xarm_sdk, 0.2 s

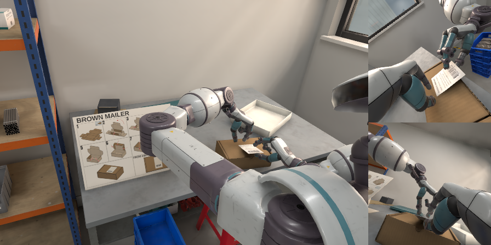R 661 -135 115, 76 37 -53, 58 -3 81, 12, tips 21 34 153, 23 79 154, 9 54 93. L 771 -106 106, -1 -1 -100, 8 100 -1, 11, tips 21 -36 153, 23 -80 155, 9 -54 92. Base. Camera -144 512 800, 81 -29 -51, -30 -95 6
right.set_servo_cartesian([661.0, -134.7, 115.3, 122.9, -13.9, 107.3])
right.set_gripper_position(84)
right.move_thumb(21.2, 34.4, 153.2)
right.move_index(23.5, 78.7, 154.5)
right.move_middle(8.6, 54.5, 92.7)
left.set_servo_cartesian([771.2, -106.1, 106.1, -179.3, -0.4, 175.4])
left.set_gripper_position(77)
left.move_thumb(21.2, -35.6, 153.4)
left.move_index(23.3, -80.1, 154.8)
left.move_middle(8.8, -53.6, 91.7)
base.move(0.0, 0.0, 0.0)

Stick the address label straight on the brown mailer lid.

right.set_servo_cartesian([651.5, -178.5, 139.7, 122.9, -14.0, 107.4])
right.set_gripper_position(72)
right.move_thumb(21.2, 35.8, 153.2)
right.move_index(23.2, 77.9, 154.5)
right.move_middle(8.6, 54.5, 92.9)
left.set_servo_cartesian([735.3, -103.1, 110.9, -179.2, -0.4, 175.3])
left.set_gripper_position(73)
left.move_thumb(21.6, -36.7, 153.7)
left.move_index(23.0, -80.2, 155.0)
left.move_middle(8.8, -54.4, 93.2)
